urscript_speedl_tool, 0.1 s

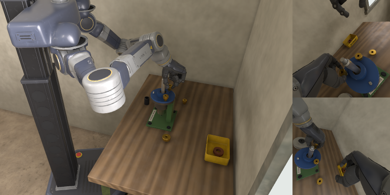R 121 514 816, 0 100 0, 91 0 42, 17, tips 14 24 125, 15 70 126, 7 43 74, -10 41 66, -22 40 60. L 132 626 988, 0 100 0, -84 0 54, 8, tips 14 -31 124, 15 -65 125, 6 -45 63, -10 -43 56, -22 -42 51. Base. Camera 821, 1 58 81, 100 -2 0

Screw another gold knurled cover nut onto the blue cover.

speedl(in_tool([0.000, 0.000, 0.000, 0.00, 0.00, 0.00]), a=5) # right
rq_move(210) # right
set_thumb([0.000, 0.000, 0.000]) # right
set_index([0.000, 0.000, 0.000]) # right
set_middle([0.000, 0.000, 0.000]) # right
set_ring([0.000, 0.000, 0.000]) # right
set_little([0.000, 0.000, 0.000]) # right
speedl(in_tool([0.001, -0.001, 0.012, 0.00, 0.00, 0.00]), a=5) # left
rq_move(255) # left
set_thumb([0.000, 0.000, 0.000]) # left
set_index([0.000, 0.000, 0.000]) # left
set_middle([0.000, 0.000, 0.000]) # left
set_ring([0.000, 0.000, 0.000]) # left
set_little([0.000, 0.000, 0.000]) # left
set_base([0.000, 0.000, 0.00])
